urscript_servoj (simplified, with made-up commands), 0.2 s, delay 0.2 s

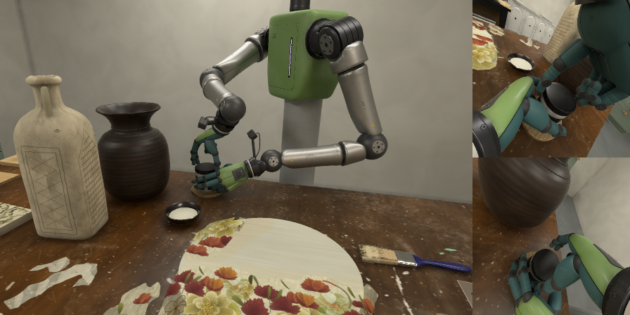R joints 64 -16 -93 66 45 -115 145, 454 125 94, -1 0 -100, 43 -90 0, 86, tips 15 -4 124, 24 97 125, 7 97 125, -10 41 65, -22 40 58. L joints -20 17 -15 109 -7 -14 94, 455 126 48, 54 -75 -39, -81 -58 1, 92, tips 15 6 124, 23 -101 125, 6 -100 125, -10 -40 65, -22 -39 58. Camera 731 992 452, -38 -86 -35, -92 40 1
right: servoj([1.1117, -0.2782, -1.6272, 1.1539, 0.7916, -2.0144, 2.5336])
right: rq_move(28)
right: set_thumb([0.015, -0.004, 0.124])
right: set_index([0.024, 0.097, 0.125])
right: set_middle([0.007, 0.097, 0.125])
right: set_ring([-0.010, 0.041, 0.065])
right: set_little([-0.022, 0.040, 0.058])
left: servoj([-0.3507, 0.2963, -0.2657, 1.9082, -0.1301, -0.2498, 1.6486])
left: rq_move(11)
left: set_thumb([0.015, 0.006, 0.124])
left: set_index([0.023, -0.101, 0.125])
left: set_middle([0.006, -0.100, 0.125])
left: set_ring([-0.010, -0.040, 0.065])
left: set_little([-0.022, -0.039, 0.058])

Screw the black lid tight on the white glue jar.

right: servoj([1.2484, -0.1461, -1.6508, 1.4791, 0.8033, -1.9715, 2.3003])
right: rq_move(26)
right: set_ring([-0.010, 0.041, 0.066])
right: set_little([-0.021, 0.039, 0.060])
left: servoj([-0.4105, 0.3725, -0.2299, 2.0001, -0.0887, -0.2690, 1.6692])
left: set_thumb([0.015, 0.007, 0.124])
left: set_middle([0.006, -0.101, 0.125])
